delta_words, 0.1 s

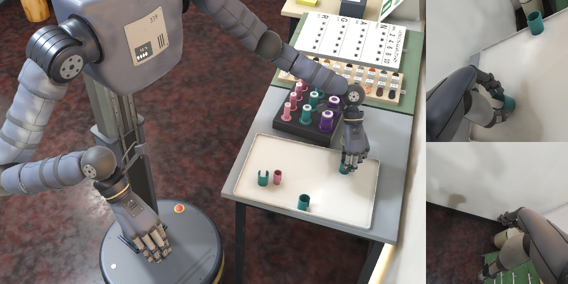R -174 952 617, 0 100 0, 74 0 -67, 96, tips 15 -12 123, 21 106 124, 4 106 125, -13 107 122, -28 104 102. L 401 1187 1042, 0 100 0, -6 0 100, 31, tips 15 -21 125, 24 -66 126, 6 -67 126, -10 -40 66, -21 -39 60. Base. Camera 1234, -2 72 69, 100 3 0

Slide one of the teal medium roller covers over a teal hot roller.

R right 0 L up 1 close 17t502479495i498510497m500506497r500500497l500500498 B500500500
